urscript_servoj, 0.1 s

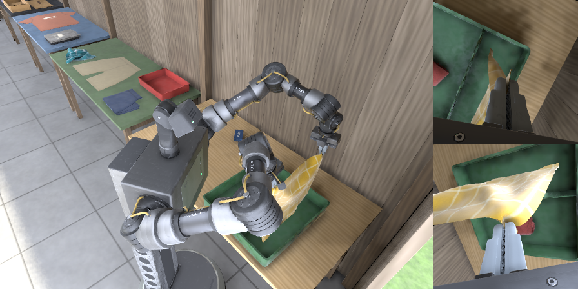R joints 121 -1 -86 109 -69 10 60, 417 107 429, 22 34 -91, -49 -77 -41, 2. L joints 132 28 -134 82 -76 28 23, 599 373 414, 11 16 -98, 93 -36 4, 2. Torso joints 833. Base. Camera 416 -640 1252, -22 72 -66, 95 30 1
servoj([2.1124, -0.0101, -1.4965, 1.9026, -1.2034, 0.1681, 1.0465]) # right
rq_move(251) # right
servoj([2.2951, 0.4841, -2.3431, 1.4311, -1.3344, 0.4821, 0.4026]) # left
rq_move(250) # left
set_torso([0.833])
set_base([0.000, 0.000, 0.0000])

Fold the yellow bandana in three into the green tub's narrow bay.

servoj([2.1597, 0.0131, -1.4586, 1.8577, -1.2176, 0.2379, 1.0133]) # right
rq_move(255) # right
servoj([2.3437, 0.4357, -2.3750, 1.3648, -1.3676, 0.5498, 0.3245]) # left
rq_move(253) # left
set_base([0.000, 0.000, -0.0003])
